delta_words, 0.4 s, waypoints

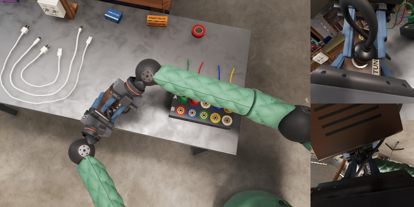R -160 802 196, -69 51 -51, 72 56 -41, 32. L -166 848 246, 38 20 90, 60 69 -40, 75. Camera 967, 1 96 27, 100 -1 0

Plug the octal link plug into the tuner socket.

R left 2 down 5 away 6 tipaway 0 close 10 L up 2 tipaway 0 close 10
